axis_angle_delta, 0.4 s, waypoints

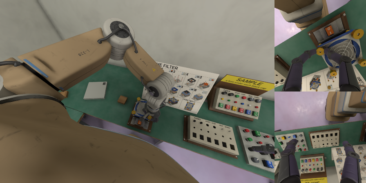R 271 -365 312, 0 0 -100, 0 100 0, 126, tips 0 -74 146, 0 74 147. L 283 56 98, 0 0 -100, 27 96 0, 17, tips 0 17 145, 0 -17 146. Base. Head 28 55. Camera 80 32 647, 50 27 -82, 47 -88 0

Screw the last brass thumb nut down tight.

right position: 0.0 0.0 0.0; index: 0.0 0.0 0.0
left position: 0.0 -0.1 0.0; rotation: 0.00 0.00 -1.00 56.8; gripper: 0.3; thumb: 0.0 -1.7 -0.8; index: 0.0 2.4 -1.2
base: 0.0 0.0 0.0
